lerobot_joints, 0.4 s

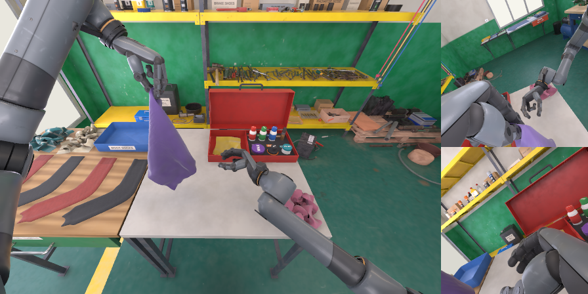R joints 9 38 -39 117 6 -23 108, 556 -11 1010, 22 93 -29, 97 -23 1, 31, tips 17 23 123, 26 70 124, 6 70 124, -13 40 67. L joints 71 55 -21 83 113 -106 -24, 560 178 1268, -19 -7 -98, -16 99 -4, 0, tips 16 -44 123, 24 -52 125, 6 -47 124, -14 -43 57. Torso joints 697. Base. Head 0 42. Camera 134 0 1458, 74 0 -67, 0 -100 0
{"right_j1.pos": 8.5, "right_j2.pos": 37.7, "right_j3.pos": -39.1, "right_j4.pos": 117.5, "right_j5.pos": 6.2, "right_j6.pos": -22.7, "right_j7.pos": 107.9, "right_grip.pos": 32, "right_thumb_x.pos": 17.1, "right_thumb_y.pos": 23.0, "right_thumb_z.pos": 123.3, "right_index_x.pos": 25.6, "right_index_y.pos": 70.0, "right_index_z.pos": 124.4, "right_middle_x.pos": 5.6, "right_middle_y.pos": 70.5, "right_middle_z.pos": 124.5, "right_ring_x.pos": -13.1, "right_ring_y.pos": 40.1, "right_ring_z.pos": 66.8, "left_j1.pos": 70.8, "left_j2.pos": 54.5, "left_j3.pos": -21.2, "left_j4.pos": 82.7, "left_j5.pos": 113.5, "left_j6.pos": -105.6, "left_j7.pos": -23.8, "left_grip.pos": 0, "left_thumb_x.pos": 15.7, "left_thumb_y.pos": -43.9, "left_thumb_z.pos": 123.1, "left_index_x.pos": 23.9, "left_index_y.pos": -51.7, "left_index_z.pos": 125.3, "left_middle_x.pos": 5.6, "left_middle_y.pos": -47.2, "left_middle_z.pos": 124.4, "left_ring_x.pos": -13.5, "left_ring_y.pos": -42.5, "left_ring_z.pos": 56.6, "t1.pos": 696.9, "forward.pos": 0.0, "left.pos": 0.0, "turn_left.pos": 0.0, "pan.pos": 0.1, "tilt.pos": 42.1}

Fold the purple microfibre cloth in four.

{"right_j1.pos": 8.4, "right_j2.pos": 37.5, "right_j3.pos": -39.2, "right_j4.pos": 117.1, "right_j5.pos": 6.1, "right_j6.pos": -22.3, "right_j7.pos": 107.8, "right_grip.pos": 32, "right_thumb_x.pos": 16.8, "right_thumb_y.pos": 22.9, "right_thumb_z.pos": 123.1, "right_index_x.pos": 25.7, "right_index_y.pos": 69.9, "right_index_z.pos": 124.4, "right_middle_x.pos": 5.6, "right_middle_y.pos": 71.1, "right_middle_z.pos": 124.2, "right_ring_x.pos": -13.2, "right_ring_y.pos": 39.8, "right_ring_z.pos": 67.1, "left_j1.pos": 73.7, "left_j2.pos": 55.5, "left_j3.pos": -25.8, "left_j4.pos": 80.0, "left_j5.pos": 117.1, "left_j6.pos": -106.0, "left_j7.pos": -28.7, "left_grip.pos": 0, "left_thumb_x.pos": 21.9, "left_thumb_y.pos": -77.5, "left_thumb_z.pos": 104.6, "left_index_x.pos": 22.0, "left_index_y.pos": -29.8, "left_index_z.pos": 114.6, "left_middle_x.pos": 5.6, "left_middle_y.pos": -30.1, "left_middle_z.pos": 113.0, "left_ring_x.pos": -13.4, "left_ring_y.pos": -42.1, "left_ring_z.pos": 56.9, "t1.pos": 699.4, "forward.pos": -0.1, "left.pos": 0.0, "turn_left.pos": 0.0, "pan.pos": 0.0, "tilt.pos": 42.0}
